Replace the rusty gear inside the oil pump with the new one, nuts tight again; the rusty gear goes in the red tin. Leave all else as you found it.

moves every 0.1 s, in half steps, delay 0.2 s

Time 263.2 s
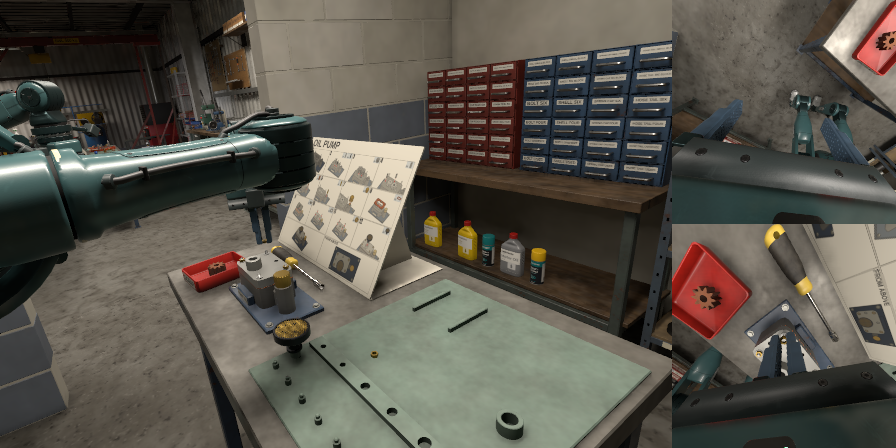C519 R456573442500600501599500514009e483516371 L356544456500600499582500442110e285510445

R500518494
R500514496
R500510498
R500506500500508500500
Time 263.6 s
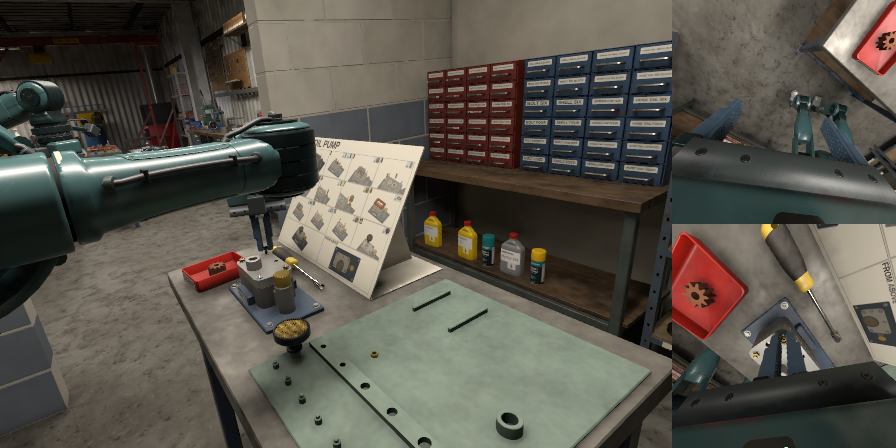C519 R457576441500600500599500514009e484518370 L356544456500600499582500442110e284510445

R500504500500550500500
R500502500500596500500
R500502500500618500500
R500502500500622500500
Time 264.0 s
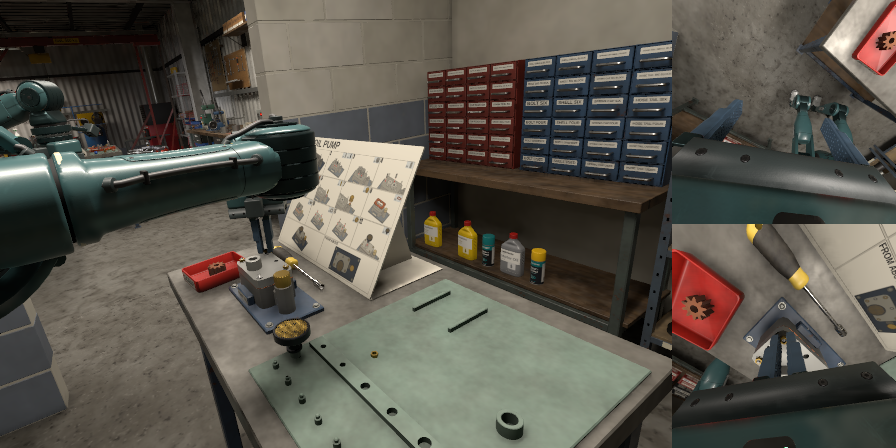C519 R457577441500600500600500491009e484519370 L356544456500600499582500442110e284510445

R500502500500624500500
R500502500500624500500e500494500
R502502500500624500500
R502502500500624500500
